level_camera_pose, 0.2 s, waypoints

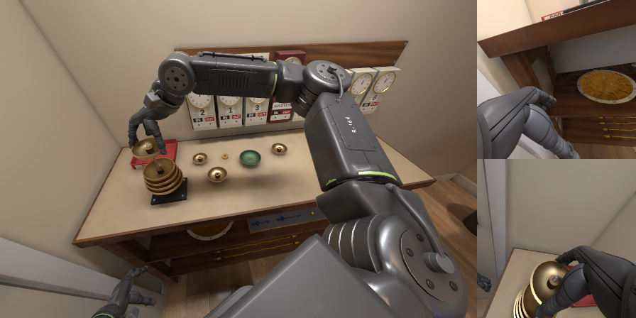R -230 264 312, -9 95 -30, -96 0 29, 74, tips 13 -4 105, 20 85 106, 5 80 106, -9 36 47, -18 35 43. L -272 607 77, 35 90 25, 60 -1 -80, 81, tips 13 10 103, 18 -89 104, 3 -89 105, -11 -90 102, -24 -88 86. Base. Head -33 44. Camera 1312, 0 70 72, 100 0 0
R442566328491595470404500529074t500500500i500500500m500500500r500500500l500500500 L432652269535590525560499420081t500500500i500500500m500500500r500500500l500500500 B500500500 E500500

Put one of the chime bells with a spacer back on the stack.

R443575328491595470404500529059t500518502i499492502m500489500
